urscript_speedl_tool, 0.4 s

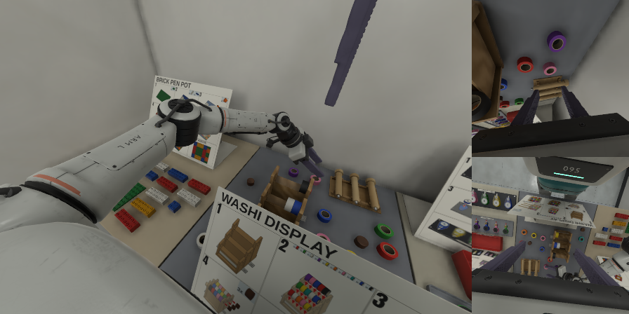R 178 60 160, 0 100 0, -86 0 51, 128. L 318 413 442, 72 70 -5, 23 -17 96, 58. Base. Camera 514, 0 63 77, 100 0 0

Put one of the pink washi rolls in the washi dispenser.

speedl(in_tool([0.000, 0.000, 0.000, 0.00, 0.00, 0.00]), a=5) # right
rq_move(0) # right
speedl(in_tool([0.044, 0.031, 0.079, -0.05, 0.04, -0.59]), a=5) # left
rq_move(140) # left
set_base([0.000, 0.000, 0.000])
